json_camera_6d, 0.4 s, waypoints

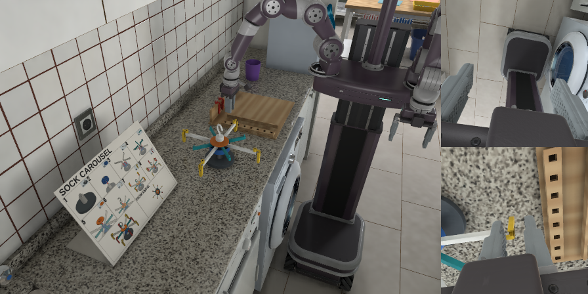R 42 -176 1618, -2 81 59, 40 -53 74, 25. L 631 -24 1199, 0 80 60, -92 -23 31, 94. Base. Camera 971, 0 -80 -59
{"right": {"position": [0.042, -0.176, 1.618], "rotation": [-0.917, -0.249, 0.313, 0.399, -0.535, 0.745], "gripper": 0.025}, "left": {"position": [0.631, -0.024, 1.199], "rotation": [-0.388, 0.548, -0.741, -0.921, -0.234, 0.310], "gripper": 0.094}, "base": [0.000, 0.000, 0.000]}

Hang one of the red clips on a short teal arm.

{"right": {"position": [-0.018, -0.263, 1.747], "rotation": [-0.921, -0.261, 0.291, 0.389, -0.539, 0.747], "gripper": 0.025}, "left": {"position": [0.631, -0.024, 1.199], "rotation": [-0.388, 0.548, -0.741, -0.922, -0.233, 0.311], "gripper": 0.094}, "base": [0.000, 0.000, 0.000]}
